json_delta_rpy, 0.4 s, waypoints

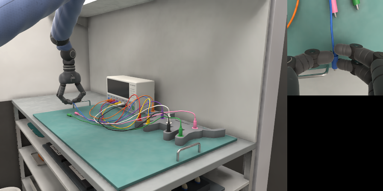R 703 65 946, 4 3 -100, -90 44 -2, 2, tips 0 -14 158, 15 7 160, -15 14 160. Base. Camera -10 -1005 1230, 76 61 -19, 63 -78 0

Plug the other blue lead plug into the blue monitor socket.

{"arm": {"position": {"x": 80.8, "y": -11.5, "z": 8.2}, "rotation": {"roll": -4.5, "pitch": -3.6, "yaw": -31.7}, "grip": 0.00, "thumb": {"thumb_x": 0.0, "thumb_y": 19.0, "thumb_z": -12.0}, "index": {"index_x": 0.0, "index_y": -17.0, "index_z": -10.0}, "middle": {"middle_x": 0.0, "middle_y": -16.5, "middle_z": -9.4}}}
